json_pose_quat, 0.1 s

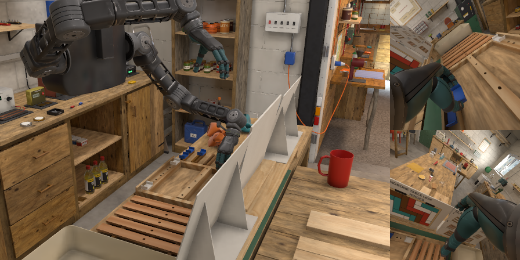R 592 9 590, 0 0 -100, 100 0 0, 96, tips 15 -12 123, 21 106 124, 4 106 125, -13 107 122. L 499 268 117, 2 -10 -100, -22 97 -10, 42, tips 15 -18 124, 23 -74 125, 7 -75 125, -10 -43 56. Base. Camera 1283 -1053 866, -54 76 -35, 81 58 2
{"right": {"position": [0.592, 0.009, 0.590], "rotation": [0.000, 0.707, 0.707, 0.000], "gripper": 0.096, "thumb": [0.015, -0.012, 0.123], "index": [0.021, 0.106, 0.124], "middle": [0.004, 0.106, 0.125], "ring": [-0.013, 0.107, 0.122]}, "left": {"position": [0.499, 0.268, 0.117], "rotation": [0.004, -0.109, 0.993, -0.048], "gripper": 0.042, "thumb": [0.015, -0.018, 0.124], "index": [0.023, -0.074, 0.125], "middle": [0.007, -0.075, 0.125], "ring": [-0.010, -0.043, 0.056]}, "base": [0.000, 0.000, 0.000]}

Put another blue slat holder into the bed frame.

{"left": {"position": [0.534, 0.226, 0.117], "rotation": [0.006, -0.109, 0.993, -0.049], "gripper": 0.027, "thumb": [0.016, -0.038, 0.120], "index": [0.022, -0.064, 0.123], "middle": [0.006, -0.064, 0.122]}}
